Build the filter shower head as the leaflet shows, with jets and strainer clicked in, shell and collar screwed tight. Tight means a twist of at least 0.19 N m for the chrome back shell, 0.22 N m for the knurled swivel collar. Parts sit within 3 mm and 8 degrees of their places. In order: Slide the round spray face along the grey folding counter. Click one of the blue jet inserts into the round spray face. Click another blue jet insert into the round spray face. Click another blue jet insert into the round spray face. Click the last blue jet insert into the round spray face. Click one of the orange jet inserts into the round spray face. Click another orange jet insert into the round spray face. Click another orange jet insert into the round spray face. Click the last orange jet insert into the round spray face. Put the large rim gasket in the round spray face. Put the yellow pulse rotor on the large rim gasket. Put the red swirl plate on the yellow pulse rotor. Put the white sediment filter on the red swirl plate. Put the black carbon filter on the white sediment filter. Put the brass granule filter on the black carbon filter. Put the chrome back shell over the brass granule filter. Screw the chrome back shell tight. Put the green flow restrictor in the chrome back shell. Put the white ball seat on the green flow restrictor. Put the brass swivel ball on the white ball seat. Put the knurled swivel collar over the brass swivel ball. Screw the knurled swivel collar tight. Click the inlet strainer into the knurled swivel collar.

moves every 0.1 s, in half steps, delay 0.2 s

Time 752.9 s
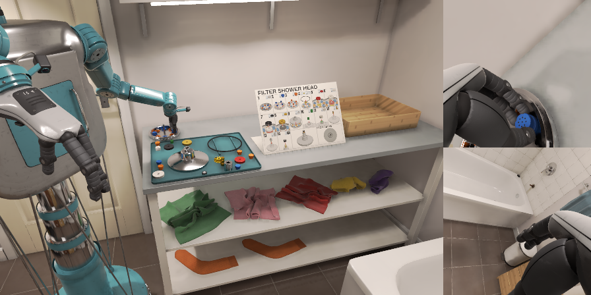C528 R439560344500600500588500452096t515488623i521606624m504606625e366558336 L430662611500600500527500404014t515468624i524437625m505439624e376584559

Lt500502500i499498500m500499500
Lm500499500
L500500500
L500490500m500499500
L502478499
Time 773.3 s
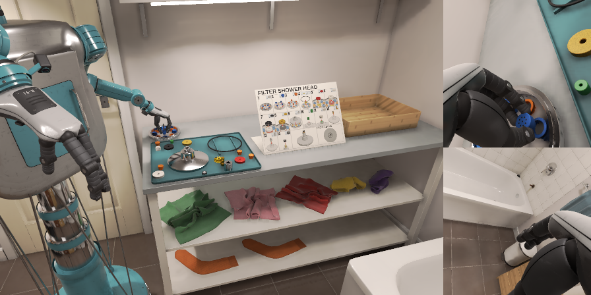C528 R439560344500600500588500452096t515488623i521606624m504606625e366558336 L419656597500600500416500445013t514467624i525438626m505440625e345573553

hold
L501500497
hold
hold
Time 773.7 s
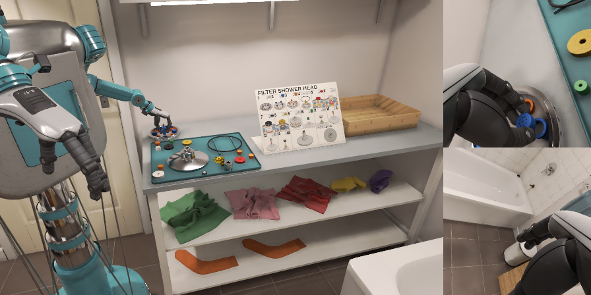C528 R439560345500600500588500452096t515488623i521606624m504606625e366558336 L419656597500600500416500445014t515467624i524438626m506439625e345573552

hold
L503512501500502500500
L504522500e510518493
L504520498e508522488
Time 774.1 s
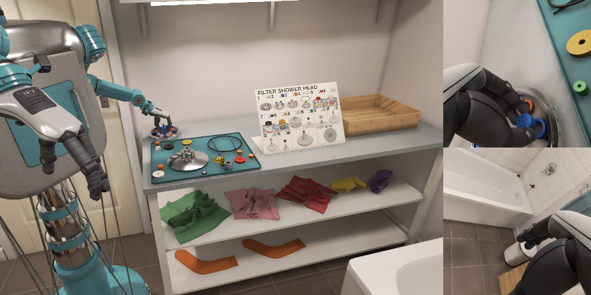C528 R439560344500600500588500452096t515488623i521606624m504606625e366558336 L419657596500600500416500445014t515468624i524438626m506439625e345573552

L500514500e505520487
L499514498e503512492
L499516498t503481493e505508496
L499518498t503479492i498514495m500507497
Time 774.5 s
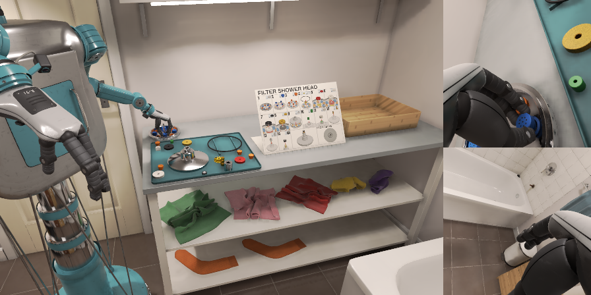C528 R439560344500600500588500452096t515488623i521606624m504606625e366558336 L420660596500600500416500446014t515468624i524438626m506440625e346577551

L498520496t503476491i497515494m500508496
L498520496t503475490i497516494m499509496
L498520496m499508497
L498520496i498514495
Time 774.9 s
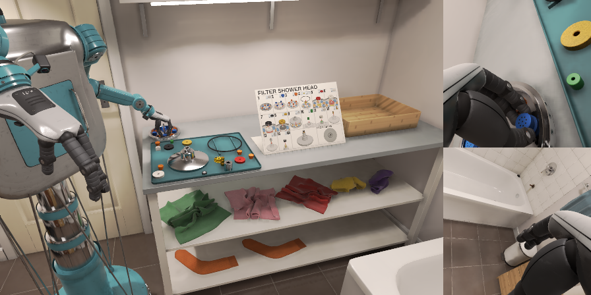C528 R439560344500600500588500452096t515488623i521606624m504606625e366558336 L420662596501600501416501446014t515468624i524439625m506440624e347578550

hold
L497518497i498512495m500509497
hold
hold
